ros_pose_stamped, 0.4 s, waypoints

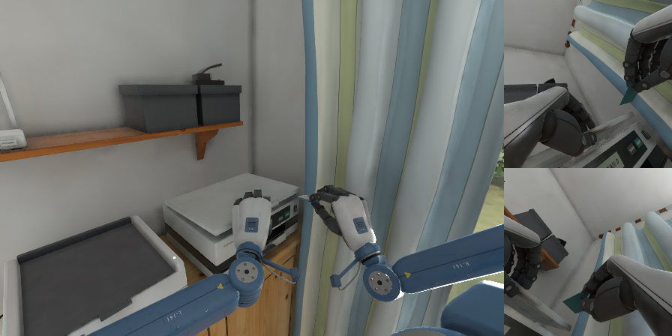R 440 -689 240, 90 -41 -13, 12 -6 99, 0, tips 22 59 176, 30 76 178, 6 75 178, -17 71 173, -39 74 155. L 564 -575 202, 55 -75 -37, -26 27 -93, 7, tips 22 -56 176, 30 -82 178, 6 -87 177, -18 -85 172, -39 -83 155. Camera 122 -76 586, 67 -67 -33, -71 -71 0
right_pose: {position: {x: 0.4404, y: -0.6890, z: 0.2403}, orientation: {x: 0.632, y: 0.407, z: 0.358, w: 0.553}}
right_gripper: {position: 0.0000}
right_thumb: {thumb_x: 0.0220, thumb_y: 0.0589, thumb_z: 0.1761}
right_index: {index_x: 0.0304, index_y: 0.0761, index_z: 0.1777}
right_middle: {middle_x: 0.0058, middle_y: 0.0751, middle_z: 0.1779}
right_ring: {ring_x: -0.0174, ring_y: 0.0709, ring_z: 0.1730}
right_little: {little_x: -0.0395, little_y: 0.0735, little_z: 0.1554}
left_pose: {position: {x: 0.5644, y: -0.5754, z: 0.2019}, orientation: {x: -0.277, y: 0.780, z: -0.537, w: 0.165}}
left_gripper: {position: 0.0070}
left_thumb: {thumb_x: 0.0217, thumb_y: -0.0560, thumb_z: 0.1761}
left_index: {index_x: 0.0296, index_y: -0.0818, index_z: 0.1779}
left_middle: {middle_x: 0.0058, middle_y: -0.0867, middle_z: 0.1771}
left_ring: {ring_x: -0.0178, ring_y: -0.0850, ring_z: 0.1722}
left_little: {little_x: -0.0394, little_y: -0.0834, little_z: 0.1553}

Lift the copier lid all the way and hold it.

right_pose: {position: {x: 0.4403, y: -0.6886, z: 0.2403}, orientation: {x: 0.632, y: 0.407, z: 0.359, w: 0.553}}
right_thumb: {thumb_x: 0.0227, thumb_y: 0.0741, thumb_z: 0.1709}
right_index: {index_x: 0.0294, index_y: 0.0667, index_z: 0.1741}
right_middle: {middle_x: 0.0062, middle_y: 0.0693, middle_z: 0.1752}
right_ring: {ring_x: -0.0174, ring_y: 0.0717, ring_z: 0.1730}
right_little: {little_x: -0.0393, little_y: 0.0739, little_z: 0.1554}
left_pose: {position: {x: 0.5804, y: -0.5742, z: 0.2888}, orientation: {x: -0.323, y: 0.793, z: -0.507, w: 0.095}}
left_gripper: {position: 0.0000}
left_thumb: {thumb_x: 0.0237, thumb_y: -0.0769, thumb_z: 0.1680}
left_index: {index_x: 0.0290, index_y: -0.0712, index_z: 0.1743}
left_middle: {middle_x: 0.0059, middle_y: -0.0840, middle_z: 0.1759}
left_ring: {ring_x: -0.0177, ring_y: -0.0840, ring_z: 0.1719}
left_little: {little_x: -0.0393, little_y: -0.0827, little_z: 0.1552}
